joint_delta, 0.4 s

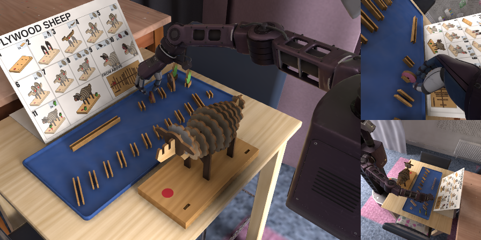R joints 84 22 -103 35 129 -49 -68, 682 -148 41, 16 -8 -98, 46 89 0, 17, tips 13 24 104, 20 54 105, 5 54 105, -8 34 55, -18 33 50. Torso joints 530. Base. Camera -8 492 712, 50 -57 -65, -75 -66 0

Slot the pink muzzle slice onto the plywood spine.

R489494506485500501489500t500501500i500500500m500500500r500500500l500500500 B500500500
